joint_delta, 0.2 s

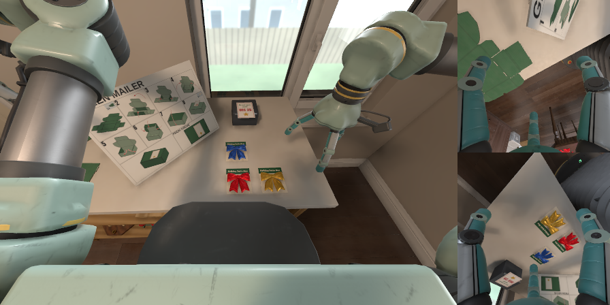R joints 119 54 -104 123 -106 108 103, 392 -249 179, 0 0 -100, -35 94 0, 142, tips 0 -82 147, 71 41 147, -71 41 147. L joints 112 -6 74 99 -68 -130 38, 368 477 286, 0 0 -100, 0 -100 0, 142, tips 0 82 147, 71 -41 147, -71 -41 147. Torso joints 301. Base. Head 0 52. Camera 101 -1 509, 62 0 -79, 0 -100 0

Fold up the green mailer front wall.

R500497501501501500503500t500500500i500500500m500500500 L500503501499501500499500 B499507500 E500500
